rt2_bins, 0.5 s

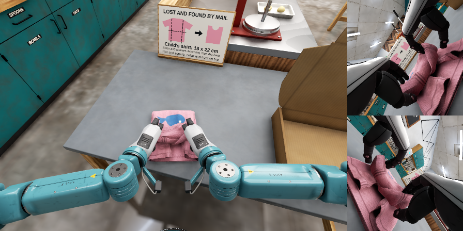R 450 -59 48, 56 0 -83, 77 39 51, 39, tips 15 20 124, 21 72 125, 4 74 125. L 450 65 49, 56 0 -83, -77 37 -52, 39, tips 15 -20 124, 21 -74 125, 4 -74 125. Base. Head 0 52. Camera 143 0 556, 62 0 -79, 0 -100 0

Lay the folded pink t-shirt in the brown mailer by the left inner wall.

0 126 126 139 127 170 130 148 128 129 128 128 128 128 128 128 128 127 130 139 128 169 126 149 128 127 128 128 128 128 128 128 128 128 128 128 128 128
